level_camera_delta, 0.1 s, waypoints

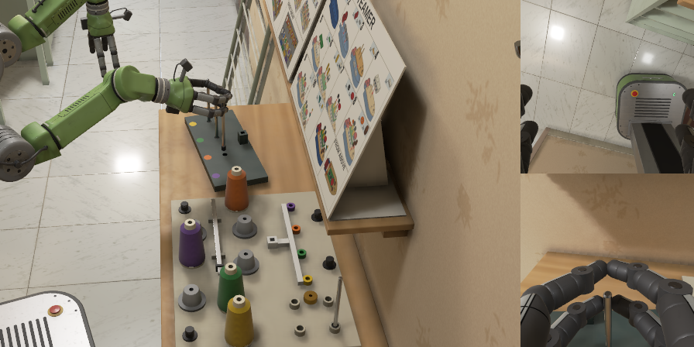R -76 960 1526, 90 34 29, 31 0 -95, 0, tips 18 -6 146, 18 7 146, -18 10 147, -18 -10 147. L -423 1017 1823, 0 100 0, 38 0 -92, 126, tips 18 74 147, 18 -74 147, -18 -74 147, -18 74 147. Base. Camera 1144, 1 61 79, 100 -1 0

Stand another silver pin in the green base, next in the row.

R500499500t500502499i500496499m500494498r500505498 L500500500500500500500 B500500500
